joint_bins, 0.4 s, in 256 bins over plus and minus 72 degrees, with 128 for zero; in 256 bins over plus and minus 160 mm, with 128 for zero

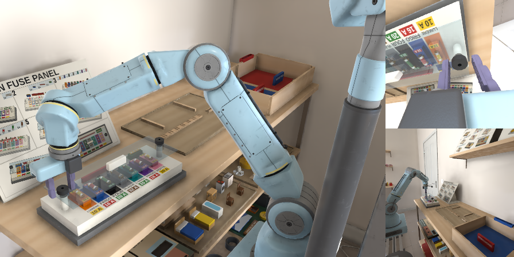R joints -15 32 31 86 -40 78 -145, 502 312 111, 1 -1 -100, 13 99 -1, 38. Torso joints 424. Base. Camera -158 765 677, 50 -73 -47, -81 -59 5

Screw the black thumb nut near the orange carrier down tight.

132 131 136 125 122 131 89 135 128 128 128 128
